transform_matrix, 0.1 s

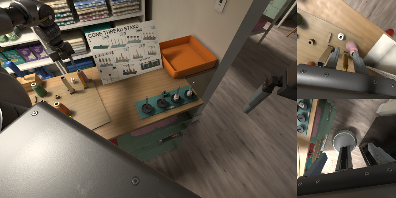R 362 -136 1269, 0 0 -100, 0 -100 0, 110. L 423 717 1007, 4 5 -100, 94 -35 2, 36. Base. Head 29 54. Camera 113 36 1524, 51 29 -81, 49 -87 0
right matrix: 1.000 0.000 0.001 0.362 0.000 -1.000 0.002 -0.136 0.001 -0.002 -1.000 1.269; gripper: 0.110
left matrix: 0.349 0.936 0.038 0.423 0.935 -0.351 0.055 0.717 0.064 0.016 -0.998 1.007; gripper: 0.036
base: 0.000 0.000 0.000
head: 0.511 0.946

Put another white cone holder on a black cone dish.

right matrix: 1.000 0.000 0.002 0.362 0.000 -1.000 0.001 -0.136 0.002 -0.001 -1.000 1.269
left matrix: 0.334 0.942 0.017 0.410 0.941 -0.335 0.054 0.741 0.057 -0.002 -0.998 0.971
base: 0.000 0.000 -0.001
